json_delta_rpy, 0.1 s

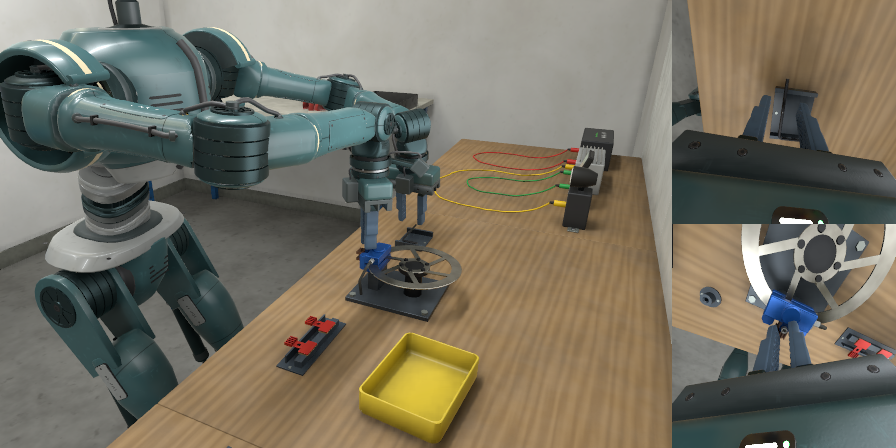R 451 22 94, 1 -1 -100, 50 -86 1, 13. L 484 263 48, 3 15 -99, 97 -22 -1, 34. Base. Camera 658 -777 476, -29 87 -39, 95 32 0

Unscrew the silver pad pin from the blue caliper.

{"right": {"position": {"x": -0.5, "y": -0.4, "z": 0.0}, "rotation": {"roll": 0.3, "pitch": -0.4, "yaw": -11.4}}, "left": {"position": {"x": -1.0, "y": 3.5, "z": 3.1}, "rotation": {"roll": -0.2, "pitch": 0.2, "yaw": -4.0}, "grip": 0.40}}
